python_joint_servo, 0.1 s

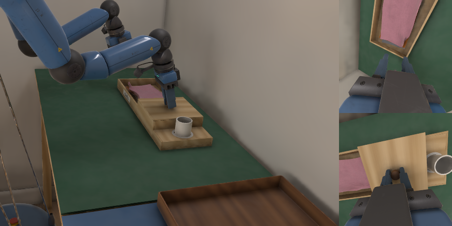R joints -20 25 81 -5 -91 18, 614 -43 77, 27 0 -96, 2 -100 1, 25. L joints 15 10 108 5 -99 -93, 543 317 112, 35 0 -94, -92 -18 -34, 40. Torso joints 657. Base. Camera 156 -1178 563, 35 85 -39, 94 -33 11
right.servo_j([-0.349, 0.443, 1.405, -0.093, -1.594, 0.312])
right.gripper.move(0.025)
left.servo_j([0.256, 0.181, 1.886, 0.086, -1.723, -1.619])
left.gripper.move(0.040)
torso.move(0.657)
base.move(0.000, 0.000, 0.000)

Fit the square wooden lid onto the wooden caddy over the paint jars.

right.servo_j([-0.350, 0.443, 1.399, -0.094, -1.588, 0.320])
right.gripper.move(0.018)
